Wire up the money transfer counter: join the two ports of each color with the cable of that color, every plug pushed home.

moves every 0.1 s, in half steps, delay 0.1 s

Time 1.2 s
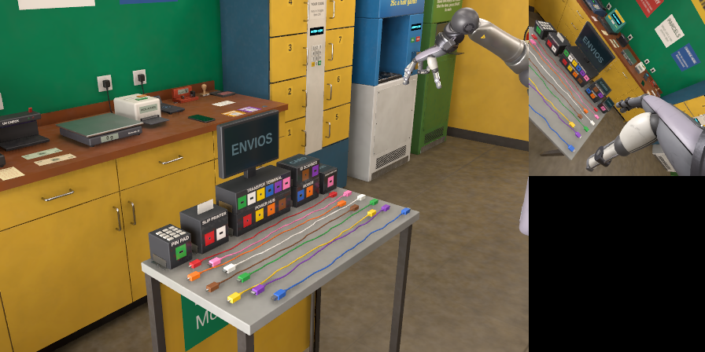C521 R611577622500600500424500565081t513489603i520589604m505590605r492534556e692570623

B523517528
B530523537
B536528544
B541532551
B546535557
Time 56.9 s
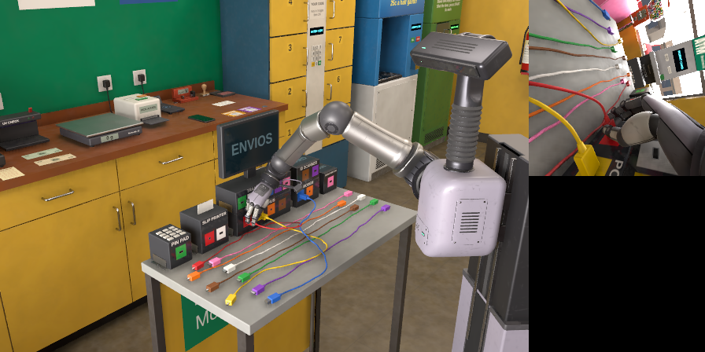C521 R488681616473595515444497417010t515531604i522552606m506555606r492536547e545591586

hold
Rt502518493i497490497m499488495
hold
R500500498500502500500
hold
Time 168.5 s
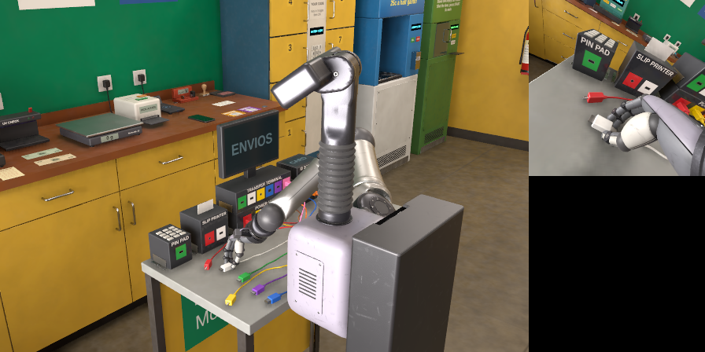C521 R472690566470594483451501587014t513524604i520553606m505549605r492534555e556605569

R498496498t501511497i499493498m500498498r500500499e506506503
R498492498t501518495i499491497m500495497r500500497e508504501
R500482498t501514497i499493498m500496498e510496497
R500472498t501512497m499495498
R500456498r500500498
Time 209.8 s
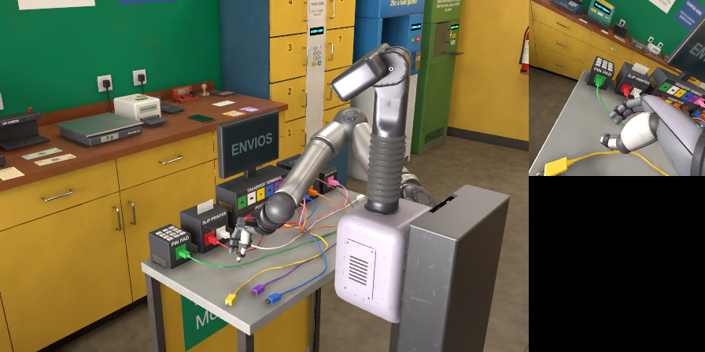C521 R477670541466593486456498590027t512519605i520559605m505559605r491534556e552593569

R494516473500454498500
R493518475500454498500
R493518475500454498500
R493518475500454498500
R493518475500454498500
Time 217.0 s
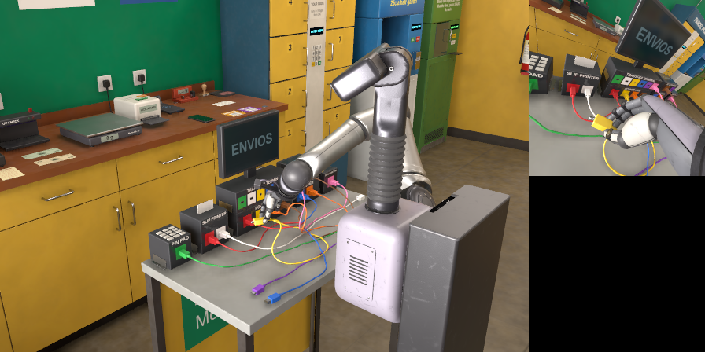C521 R497657570465594500496499600010t512528605i520553606m506550605r491536547e577586571

R540500576502546498500
R540498576502548498500
R540500576502548498500e513514510
R540498576502548500500e511514510
R538500578502546500500
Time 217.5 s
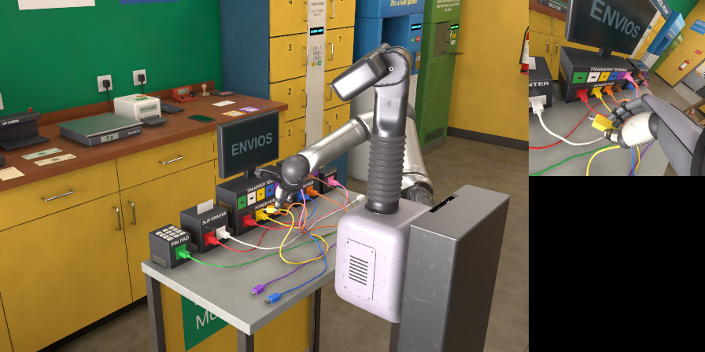C521 R507657589468594513534498594010t512528605i520553606m506550605r491536547e582589573

R536500580502546500500
R527502580502546500500
R515506583502548500500
R499510581502548500500
R479516578500548498500
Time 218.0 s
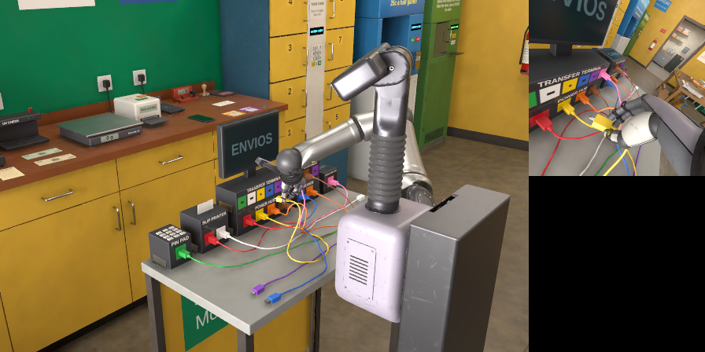C521 R512657605474594523561498579010t512528605i520553606m506550605r491536547e580590574

R462518572500542498500
R451520562502532500500
R456516544502520500500
R472510524
hold
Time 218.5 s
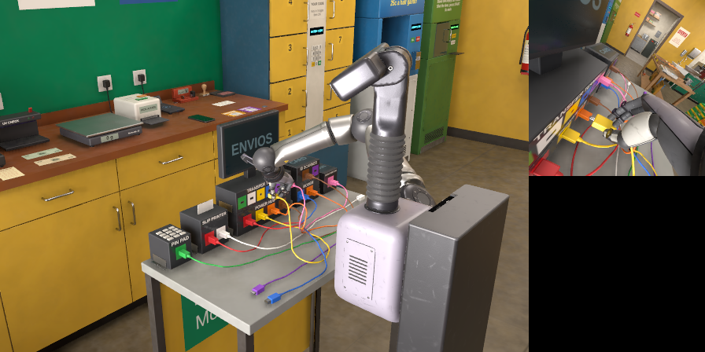C521 R504662620481594529579497561010t512528605i520553606m506550605r491536547e562595575

R498498500
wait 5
R500496498
hold
hold
hold
R487504506500504500500
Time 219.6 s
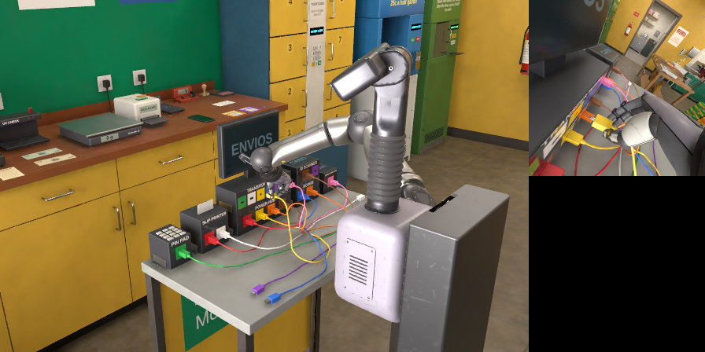C521 R504662620481594529579497561010t512529605i520553606m506550605r491536547e562595575

R478512513500506498500
R474512517500506498500
R478506513
R484500512
R487498508502504502500
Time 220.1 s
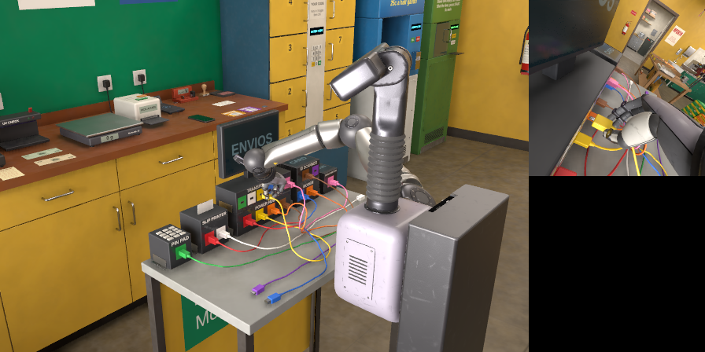C521 R500663623483594530581496558010t512528605i520553606m506550605r491536547e557598574

R487498506507508507500
R485498506511512510500
R485498506511508510500
hold
hold
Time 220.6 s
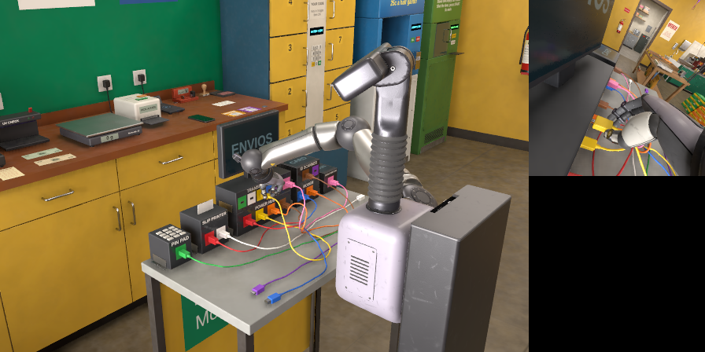C521 R499663624481592535584497553010t510529604i520553606m505550605r491536547e554599574

R492500503502500502500
hold
hold
hold
hold
R483498508496508497500
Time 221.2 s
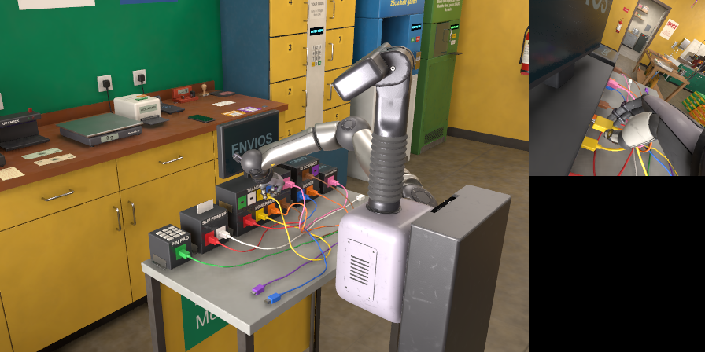C521 R499663624481591535585498553010t510529604i520553606m505551605r491536547e554599574

R474498513493518495500
R468498516495526495500
R464500515498526500500
R468502514500518502500
R474500511502506502500
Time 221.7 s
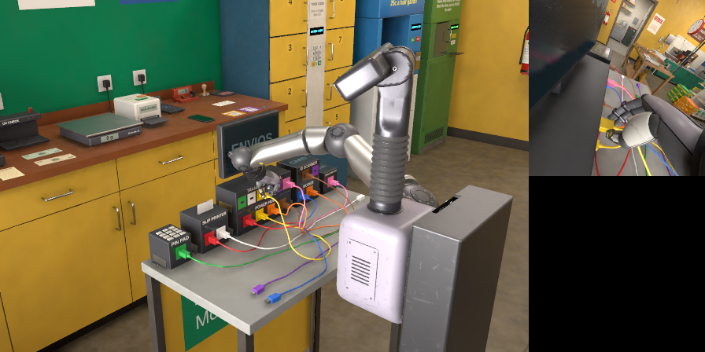C521 R497663626489593534592496540010t507532603i520554606m505554606r491536547e546604572

R487498504502490502500
R498500502504474503500
R508500497509462507500
R515500494513460512500
R513500492511470510500
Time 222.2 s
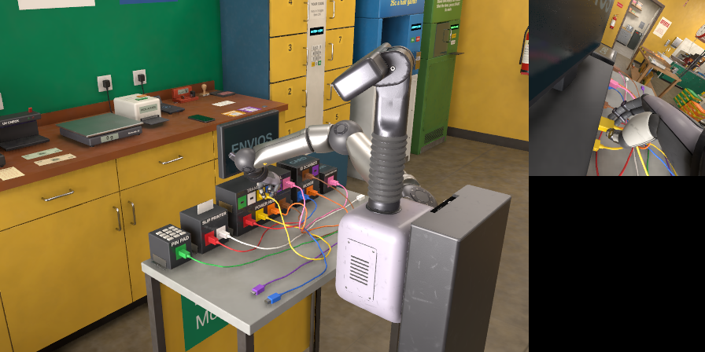C521 R498664625481592535585497552010t510531604i520554606m505553606r491536547e552600574

R507500493
R503500494502494502500t503515495i498489497
Rt502513496i499490497m499492497
Rt502514495
Rt503516495i498489497m499492497
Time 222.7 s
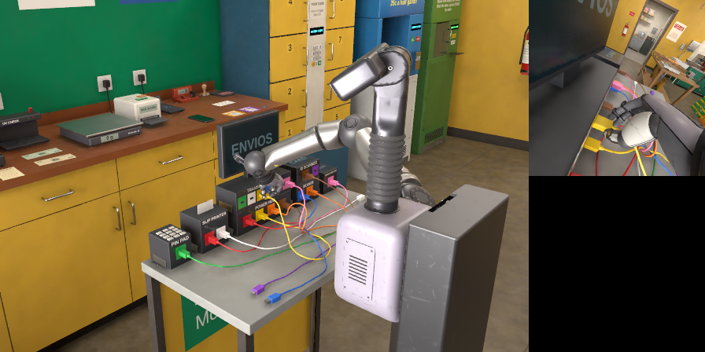C521 R498664625476590536581498558010t512529604i521553606m505551605r491536547e556598575

R501498496t502514495i498491497m500493497
Rt502505498i498497499m500499499r500499503
R501498496t501495500i499503499m500506500r500499504
Rt501492500i499505499m500508500r500497506
R501496496t501491500i500505499m500508500r500498506
R501492494t500494500m500504500r500499504
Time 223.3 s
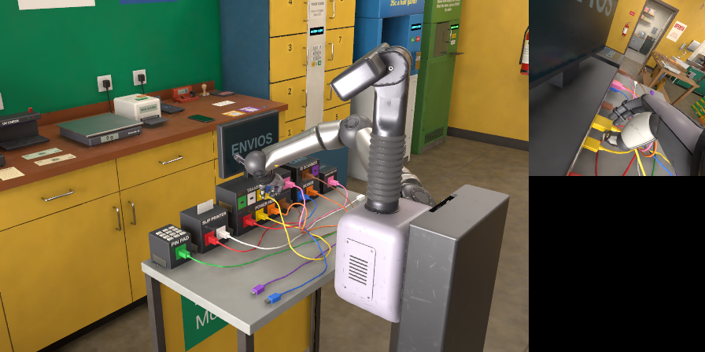C521 R498664625476590536581498558021t512524604i520557605m505557605r491534552e556598574

R505486493t500498500i500501500m500501500
R510474489
R526462471500498498500
R548452444500494498500
R562450416499488496500
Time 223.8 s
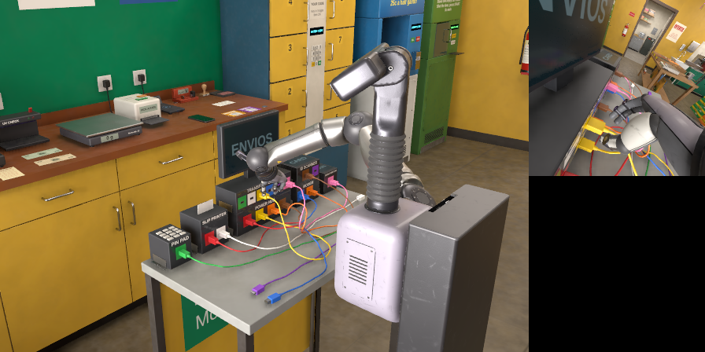C521 R501660622477590536581498559026t513520604i520558605m505559605r491533555e559596574

R561450393497484494500
R549454379497480494500
R536460372497480492500e553466481
R528464367497480492500
R524464366497480492500
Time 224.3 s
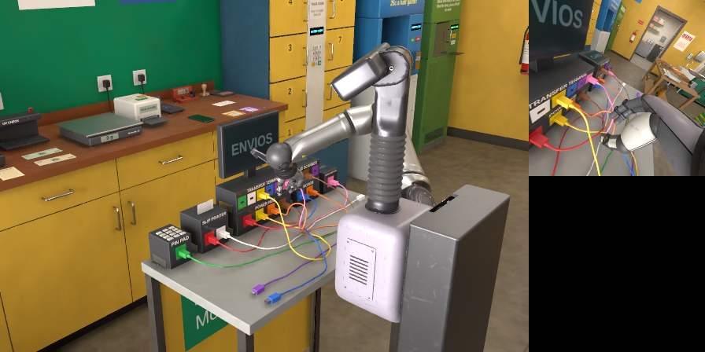C521 R512650599476592531573496569026t513520604i520558605m505559605r491533555e574586571

R522466366497480492500
R522466366495480491500
R520466366495480491500
R520466366495480491500
R520468368497480492500
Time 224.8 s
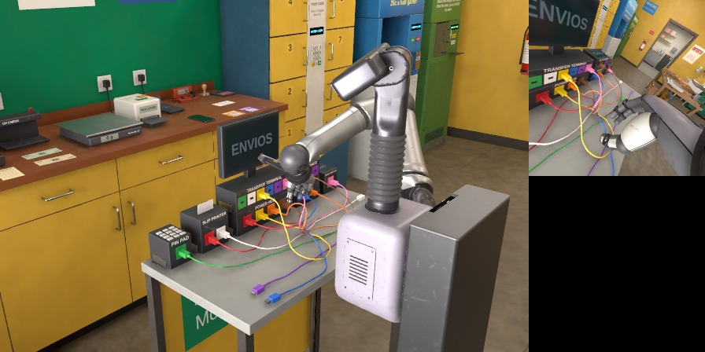C521 R517643571477594526561494579026t513520604i520558605m505559605r491533555e578579565

R520468371497480492500
R516476397497484494500
R509484437
R504494472
hold
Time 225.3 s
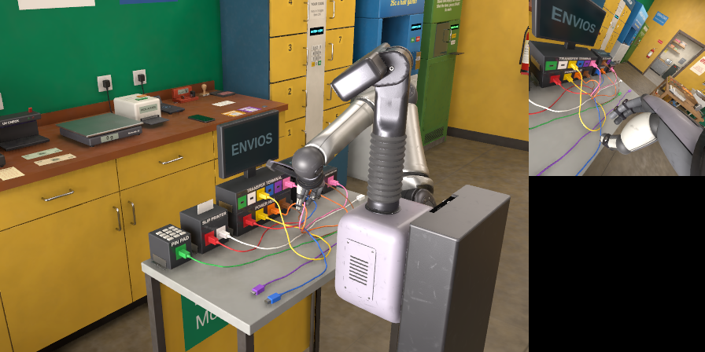C521 R520638550478595522552492585026t513520604i520558605m505559605r491533555e576572557

hold
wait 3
R496500497
hold
hold
hold
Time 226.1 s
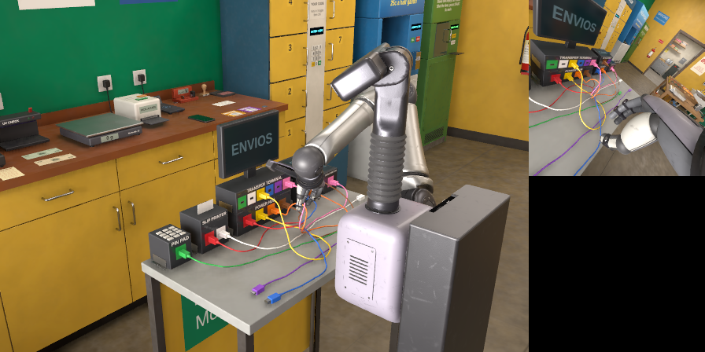C521 R520638550478595521552493585026t513520604i520558605m505559605r491533555e576571556

hold
B500500501
B502498508
B505495520
R498500502 B508492535
B511489549
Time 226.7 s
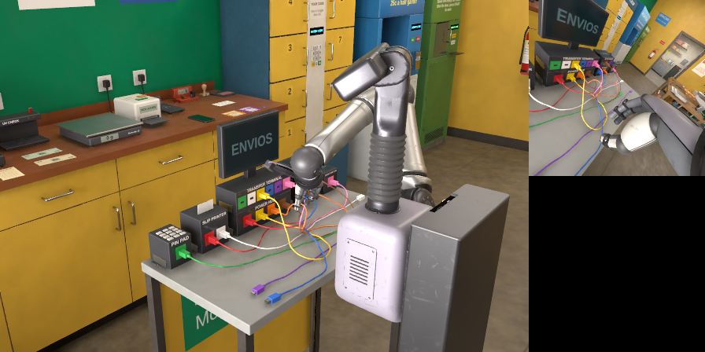C521 R518638549478595521549493587026t513520604i520558605m505559605r491533555e574571558

B513486560
B515484568
B517484572
B518484574
B517484573
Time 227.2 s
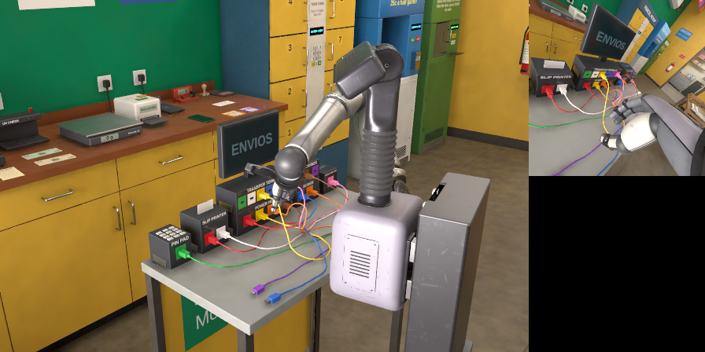C521 R501638548473595515529493595026t513520604i520558605m505559605r491533555e554571568

B515485568
B513487560
B511489549
B508492536
B505495522
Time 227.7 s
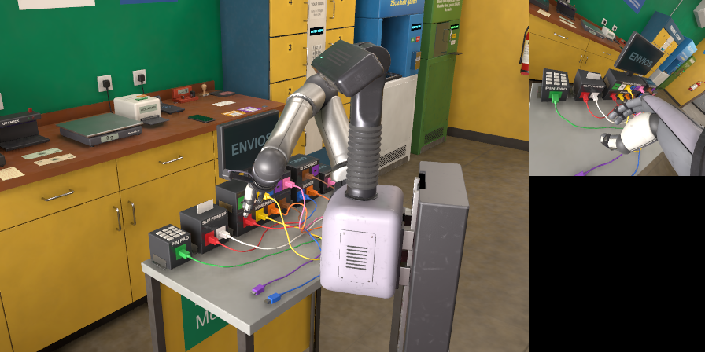C521 R483638542471595508504493600026t513520604i520558605m505559605r491533555e528571574

hold
hold
hold
hold
hold
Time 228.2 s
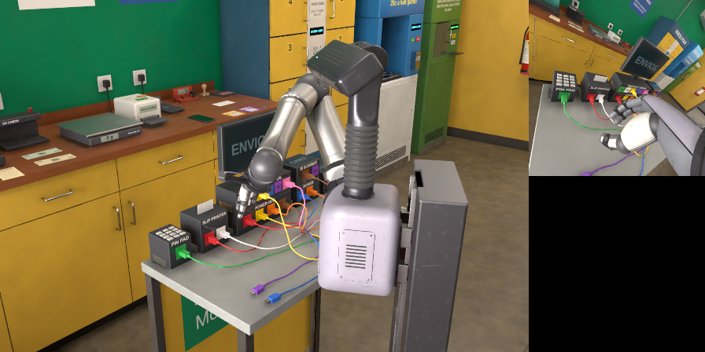C521 R481638541470595507502493600026t513520604i520558605m505559605r491533555e526571575

hold
hold
R498500502502502502500
R495502509502506502500
R491504519503510505500
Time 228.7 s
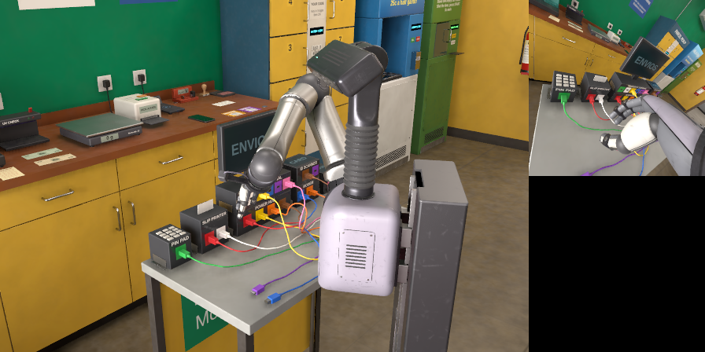C521 R481638542470595508503492600026t513520604i520558605m505559605r491533555e526571575

R488508529505514507500
R485510536507516511500e502498498
R484510546508520513500e502498498
R482510556512524516500e504498499
R483512566514528518500e502500500
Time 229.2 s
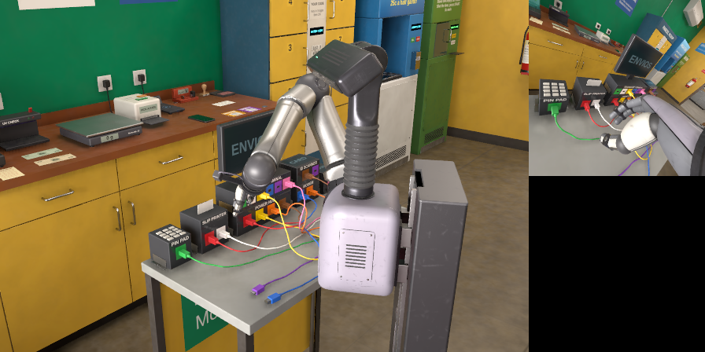C521 R478640549465592515514489598026t513520604i520558605m505559605r491533555e527572575

R483514578515530520500e502500500
R486514587517532523500e502498500
R491514598521534523500e504498501
R498512607525534526500e504500501
R505508614526536528500e506500503
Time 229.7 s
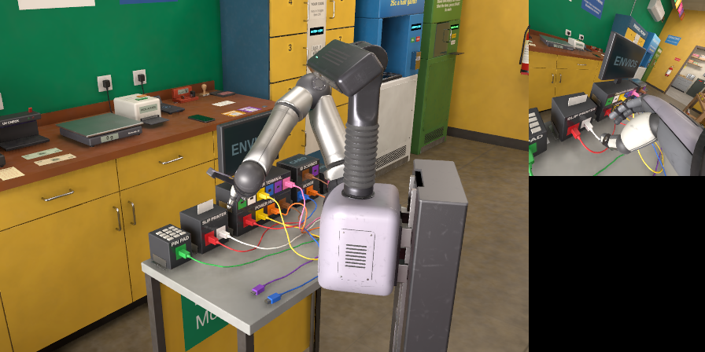C521 R475643568458583535539481590026t513520604i520558605m505559605r491533555e527571575

R514506621528536528500e508500503
R525502629532536531500e508500503
R536498632534534531500e510498503
R548494636538532531500e512498504
R562488636538530529500e514500504
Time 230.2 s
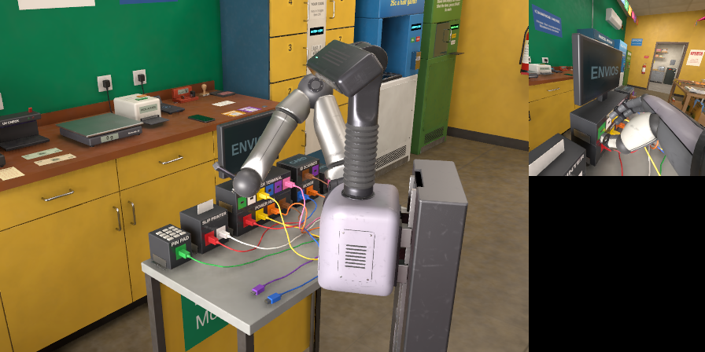C521 R480643599454560566567474570026t513520604i520558605m505559605r491533555e530571577

R575484633541530528500e514498504
R589478629543528528500e516498504
R602474623543524528500e516498504
R611472618543518526500e520498505
R612476612537512527500e519498507
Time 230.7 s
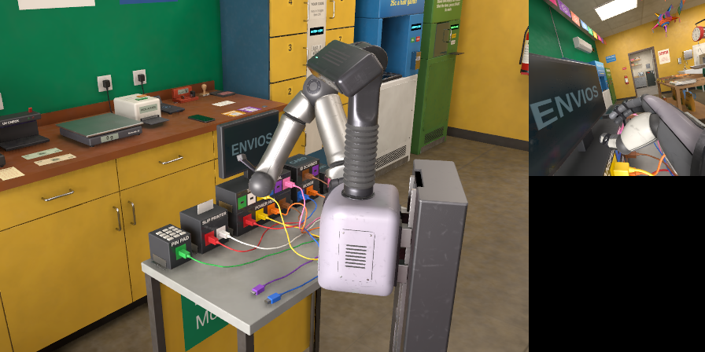C521 R496639625459531586582472550026t513520604i520558605m505559605r491533555e532571577

R606492609526500532500e517502510
R600512609511490536500e514506514
R600532607497482536500e512508516
R610544598484480532500e510510515
R626550584474484527500e510508514
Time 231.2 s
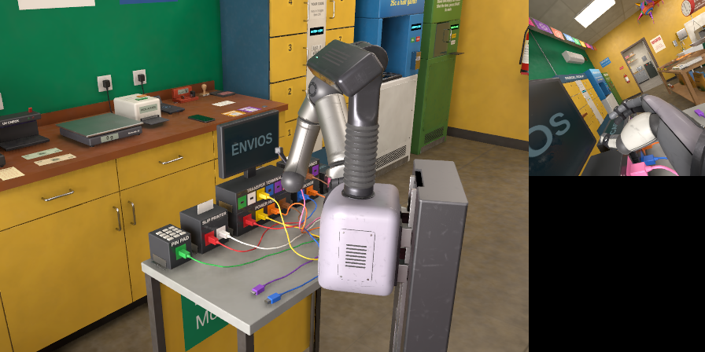C521 R518639649451510587586487550026t513520604i520558605m505559605r491533555e536572579

R640548570470486514500e512510516
R633534559476482485500e513516522
R602516550495468445500e515524534
R559504540520450410500e518534545
R519500525541434389500e523546552
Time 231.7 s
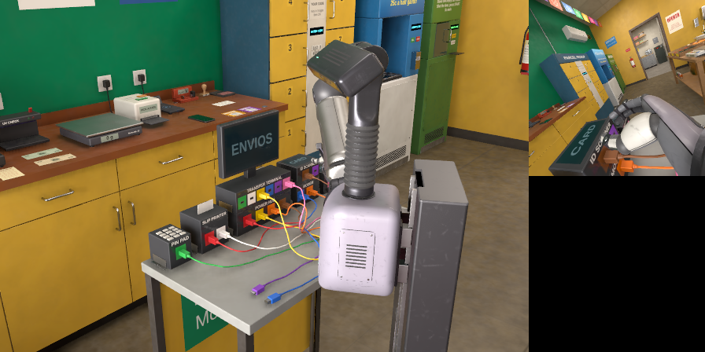C521 R543647663439526575575487565026t513520604i520558605m505559605r491533555e539575584

R499506508552424384500e525550552
R495514489557422391500e524550548
R503518476551424404500e523546541
R518516468540428417500e516540532
R539510469520434428500e513526522
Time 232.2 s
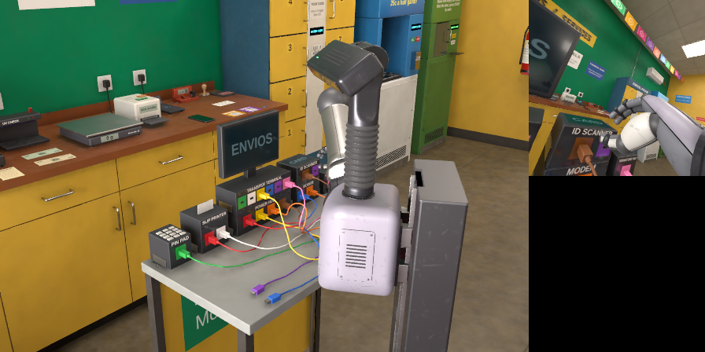C521 R545650663436554555499428569026t513520604i520558605m505559605r491533555e543584594

R556502471501444436500e506516513
R572492476484456439500e501508504
R582484477474468442500e496502499
R586476477469478443500e494498497
R586472475467486445500e492496497
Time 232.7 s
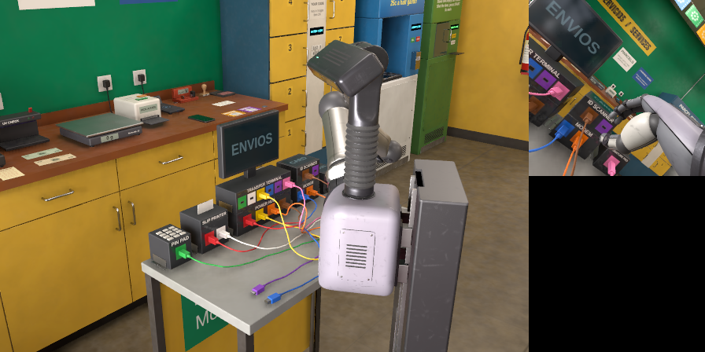C521 R559651657452582531444444561026t513520604i520558605m505559605r491533555e545588597

R582470475469492447500e492496497
R576468476470496452500e492496497
R568466477474500456500e494498497
R560466478479502461500e494498497
R549470480482502467500e494498497
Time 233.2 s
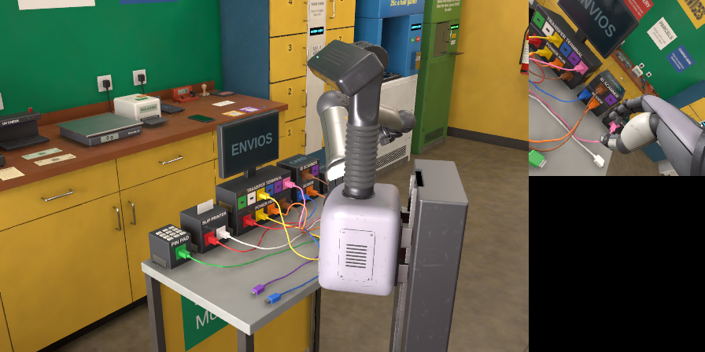C521 R578644651486599507427485567026t513520604i520558605m505559605r491533555e543587596

R539474483487502474500e496498499
R528480488490502483500e498500500
R517486492493502489500
hold
hold
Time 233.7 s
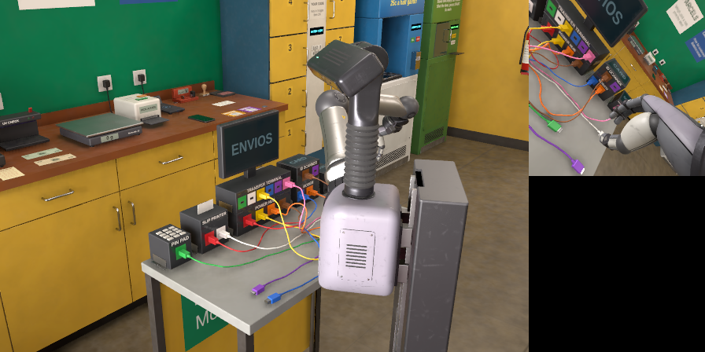C521 R585641648500600500427500568026t513520604i520558605m505559605r491533555e542586596

hold
R495506495502498498500
R484536486509492495500
R471570474513482492500
R462596467518476488500
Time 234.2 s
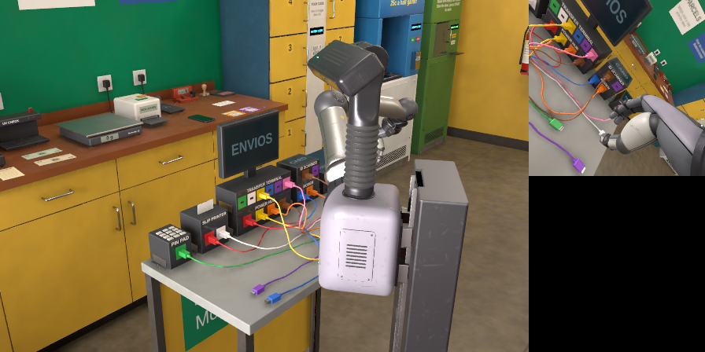C521 R583646647502600504424499565026t513520604i520558605m505559605r491533555e540587595

R459608462520472487500
R457610462522472485500
R459610460520472485500
R461604462520474487500e497506504
R464592467518476488500
